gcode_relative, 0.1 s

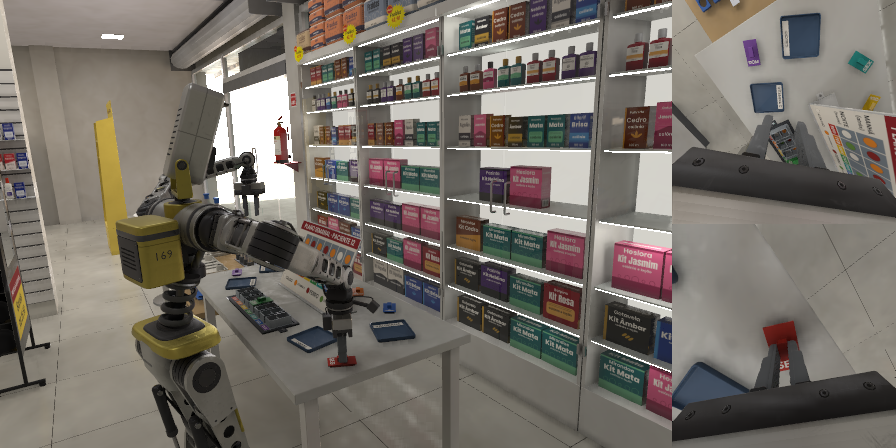R 209 -436 23, -1 -1 -100, -65 -76 1, 13. L 461 300 281, 0 0 -100, 57 -82 0, 32. Base. Camera -534 -1210 589, 68 71 -20, 71 -70 -5

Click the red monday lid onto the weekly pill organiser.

T1 G91 G1 X1.3 Y2.5 Z15.0 A0.0 B0.0 C0.0 S8.2
